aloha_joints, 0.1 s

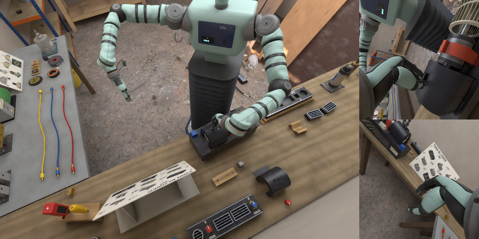R joints 67 92 -79 96 140 -49 -36, 469 -381 240, 0 0 -100, 64 77 0, 39, tips 13 13 104, 17 65 106, 3 65 106. L joints 59 36 -42 69 145 -120 -70, 488 127 204, 12 -25 -96, 81 58 -5, 1, tips 12 -30 105, 17 -45 105, 2 -42 104. Torso joints 334. Base. Camera 955 185 992, -48 -26 -84, -36 93 -8
[1.032, 0.636, -0.729, 1.200, 2.528, -2.089, -1.227, 0.01, 0.012, -0.030, 0.105, 0.017, -0.045, 0.105, 0.002, -0.042, 0.104, 1.164, 1.598, -1.380, 1.670, 2.444, -0.854, -0.635, 0.49, 0.013, 0.013, 0.104, 0.017, 0.065, 0.106, 0.003, 0.065, 0.106, 0.334, 0.000, 0.000, 0.000]

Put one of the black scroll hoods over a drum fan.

[1.032, 0.636, -0.729, 1.197, 2.526, -2.090, -1.229, 0.00, 0.012, -0.029, 0.105, 0.017, -0.044, 0.105, 0.002, -0.041, 0.104, 1.165, 1.596, -1.380, 1.670, 2.443, -0.854, -0.633, 0.49, 0.013, 0.013, 0.104, 0.017, 0.065, 0.106, 0.003, 0.065, 0.106, 0.334, 0.000, 0.000, 0.000]
